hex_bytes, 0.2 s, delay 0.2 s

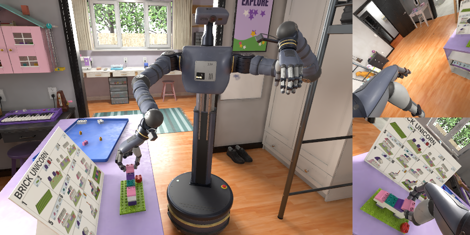R -183 486 701, 0 100 0, -97 0 -23, 26, tips 16 28 124, 24 69 125, 7 68 125, -10 43 55, -22 42 51. L 393 172 766, 0 100 0, 20 0 98, 96, tips 15 12 123, 21 -106 124, 4 -106 125, -13 -107 122, -28 -104 102. Base. Camera 614, 0 36 93, 100 0 0

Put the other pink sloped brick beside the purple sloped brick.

8057FF81B7FB7F27FFE15800800800800800800800800800800800800800800800800800800800800800000800800800800800800800800800800800800800800800800800800
